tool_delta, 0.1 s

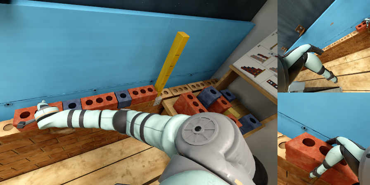R -363 618 328, -42 91 -1, -35 -16 92, 81, tips 13 -16 101, 18 97 101, 4 95 103. L -447 126 -299, 0 100 0, 74 0 -67, 81, tips 13 10 103, 18 -89 104, 3 -90 105. Base. Head -49 38. Camera 1245, 15 73 67, 98 -20 0

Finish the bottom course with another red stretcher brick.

R504501484500500500500t499495497i500500498m500505497 L500500500500500500500 B500500500
